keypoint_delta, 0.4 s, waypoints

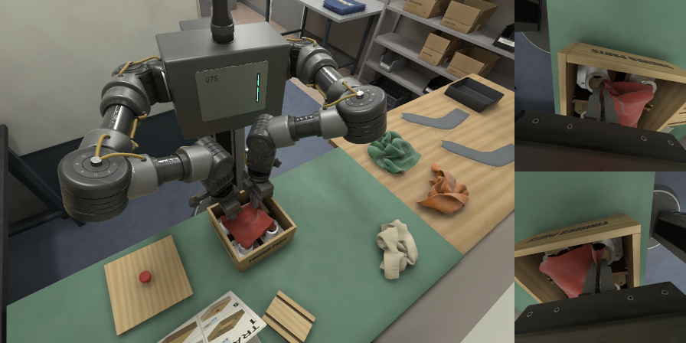R -56 716 411, 17 99 1, -54 8 84, 4. L 16 715 456, -7 99 -15, 52 -9 -85, 5. Base. Camera 1639, 3 77 64, 100 -4 0

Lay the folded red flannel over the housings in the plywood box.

R499501500517497473484502525 L501500500516498474483504526 B500500500
